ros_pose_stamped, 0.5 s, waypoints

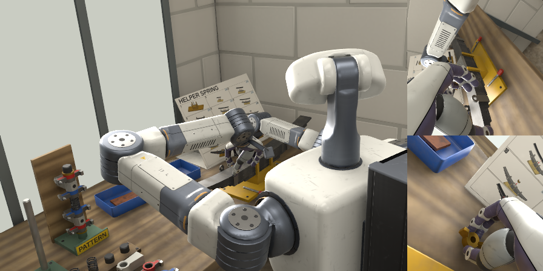R 798 -261 817, 0 0 -100, 95 32 0, 17, tips 15 30 124, 23 62 125, 6 61 125, -10 41 57, -22 41 52. L 496 -86 987, 41 12 -91, -30 95 0, 66, tips 15 -6 124, 23 -88 125, 6 -87 125, -10 -40 66, -22 -39 60. Base. Camera -501 608 1598, 80 -46 -38, -52 -85 -9
right_pose: {position: {x: 0.7978, y: -0.2606, z: 0.8167}, orientation: {x: 0.583, y: 0.812, z: 0.001, w: 0.001}}
right_gripper: {position: 0.0166}
right_thumb: {thumb_x: 0.0152, thumb_y: 0.0303, thumb_z: 0.1240}
right_index: {index_x: 0.0233, index_y: 0.0623, index_z: 0.1253}
right_middle: {middle_x: 0.0062, middle_y: 0.0615, middle_z: 0.1251}
right_ring: {ring_x: -0.0098, ring_y: 0.0411, ring_z: 0.0571}
right_little: {little_x: -0.0216, little_y: 0.0410, little_z: 0.0519}
left_pose: {position: {x: 0.4964, y: -0.0860, z: 0.9865}, orientation: {x: -0.148, y: 0.965, z: 0.031, w: 0.215}}
left_gripper: {position: 0.0663}
left_thumb: {thumb_x: 0.0151, thumb_y: -0.0062, thumb_z: 0.1242}
left_index: {index_x: 0.0232, index_y: -0.0878, index_z: 0.1251}
left_middle: {middle_x: 0.0059, middle_y: -0.0873, middle_z: 0.1252}
left_ring: {ring_x: -0.0100, ring_y: -0.0404, ring_z: 0.0657}
left_little: {little_x: -0.0215, little_y: -0.0392, little_z: 0.0595}
base: {forward: 0.0000, left: 0.0000, turn_left: 0.000}

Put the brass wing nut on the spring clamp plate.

right_pose: {position: {x: 0.7977, y: -0.2611, z: 0.8700}, orientation: {x: 0.556, y: 0.831, z: 0.000, w: 0.001}}
right_gripper: {position: 0.0015}
right_thumb: {thumb_x: 0.0159, thumb_y: 0.0451, thumb_z: 0.1200}
right_index: {index_x: 0.0223, index_y: 0.0552, index_z: 0.1233}
right_middle: {middle_x: 0.0062, middle_y: 0.0555, middle_z: 0.1221}
right_ring: {ring_x: -0.0102, ring_y: 0.0434, ring_z: 0.0555}
right_little: {little_x: -0.0216, little_y: 0.0420, little_z: 0.0509}
left_pose: {position: {x: 0.4965, y: -0.0861, z: 0.9865}, orientation: {x: -0.148, y: 0.965, z: 0.031, w: 0.215}}
left_gripper: {position: 0.0664}
left_thumb: {thumb_x: 0.0150, thumb_y: -0.0064, thumb_z: 0.1242}
left_index: {index_x: 0.0232, index_y: -0.0876, index_z: 0.1251}
left_middle: {middle_x: 0.0059, middle_y: -0.0873, middle_z: 0.1253}
left_ring: {ring_x: -0.0100, ring_y: -0.0403, ring_z: 0.0651}
left_little: {little_x: -0.0208, little_y: -0.0387, little_z: 0.0596}
